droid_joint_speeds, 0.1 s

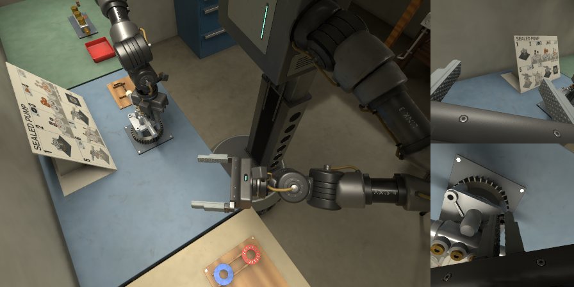R joints 88 6 -108 98 -72 -5 140, 458 -45 118, 0 0 -100, -68 74 0, 8. L joints -30 77 -7 133 19 -3 -126, 458 332 304, 84 -54 -7, -55 -84 -5, 110. Torso joints 866. Base. Camera 553 571 868, -26 -47 -84, -88 48 1

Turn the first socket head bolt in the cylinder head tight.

[-0.07, 0.03, 0.13, -0.05, -0.12, -0.02, 1.27, 1.00, 0.04, 0.01, 0.00, 0.00, -0.02, -0.02, 0.03, 0.00, -0.010, 0.000, 0.000, 0.00]
